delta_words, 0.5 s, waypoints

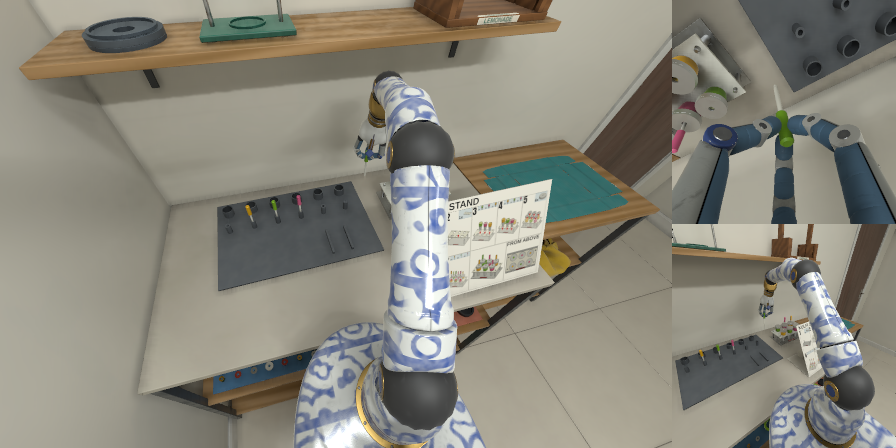R 101 529 733, -9 95 29, -72 -26 64, 8, tips 0 -12 146, 11 6 146, -10 6 146. Base. Head -14 50. Camera 763, 0 77 64, 100 0 0

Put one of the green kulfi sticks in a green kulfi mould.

R right 124 down 2 away 38 cw 4 close 8t500508496i490495495m510495494
